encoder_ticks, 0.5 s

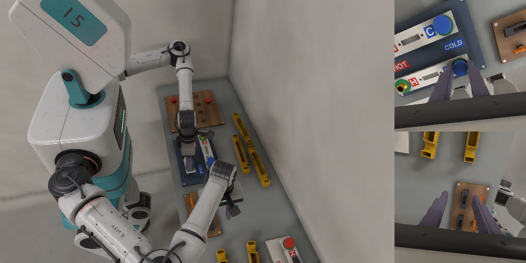R joints 89 50 -95 111 -92 85 -36, 427 -218 108, 0 0 -100, -99 -12 0, 53. L joints 91 22 -107 114 -97 74 -94, 352 51 55, 1 0 -100, -11 -99 0, 30. Torso joints 384. Base. Camera 325 -643 991, 6 68 -73, 99 -10 -2
3060,2622,971,3307,996,3017,1634,53,3078,2303,832,3348,945,2894,982,30,384,0,0,2048

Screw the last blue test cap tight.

3060,2622,971,3307,996,3017,1634,53,3083,2301,827,3348,949,2892,818,42,384,0,0,2048
